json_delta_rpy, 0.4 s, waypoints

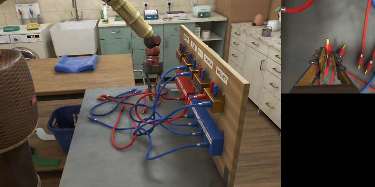R 729 161 80, -2 -22 -97, -98 -18 6, 16. Base. Camera 593 -995 664, 5 90 -44, 100 -8 -4

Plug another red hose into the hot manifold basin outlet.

{"arm": {"position": {"x": 6.0, "y": -3.3, "z": 20.4}, "rotation": {"roll": -1.1, "pitch": 3.8, "yaw": 37.4}, "grip": 0.00}, "base": {"forward": -0.1, "left": 0.1, "turn_left": 0.0}}
